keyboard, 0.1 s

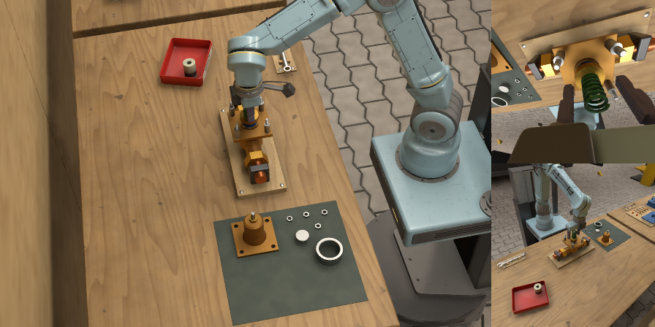R -51 1323 1250, 0 100 0, -18 0 98, 58. Base. Camera 1480, -4 77 64, 100 5 0

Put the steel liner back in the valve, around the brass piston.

> d3 r23 s6 z12
